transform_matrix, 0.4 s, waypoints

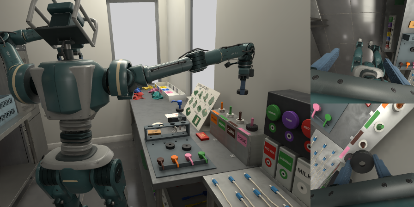R 252 -784 344, 0 1 -100, 94 -34 0, 51. L 322 144 487, 0 0 -100, 0 -100 0, 110. Base. Camera -796 -425 595, 96 9 -28, 8 -100 -5
right matrix: 0.338 0.941 0.001 0.252 0.941 -0.338 0.006 -0.784 0.006 -0.001 -1.000 0.344; gripper: 0.051
left matrix: 1.000 0.000 -0.001 0.322 0.000 -1.000 -0.001 0.144 -0.001 0.001 -1.000 0.487; gripper: 0.110
base: 0.000 0.000 0.000

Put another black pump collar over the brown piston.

right matrix: 0.335 0.942 0.002 0.256 0.942 -0.335 0.005 -0.784 0.005 0.000 -1.000 0.249; gripper: 0.049
left matrix: 1.000 0.000 -0.001 0.322 0.000 -1.000 0.000 0.144 -0.001 0.000 -1.000 0.487
